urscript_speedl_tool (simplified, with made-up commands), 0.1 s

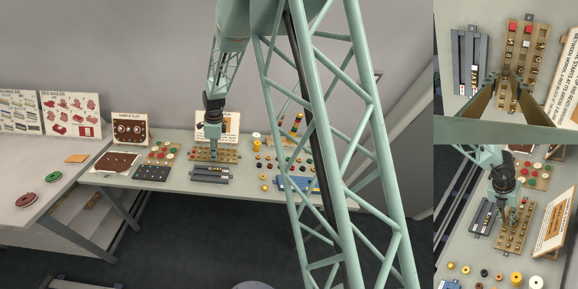R -14 614 628, 0 100 -1, 11 1 99, 27. Camera 660, 0 65 76, 100 0 0

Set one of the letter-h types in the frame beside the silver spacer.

speedl(in_tool([-0.001, -0.002, -0.006, -0.06, 0.01, 0.00]), a=5)
rq_move(234)
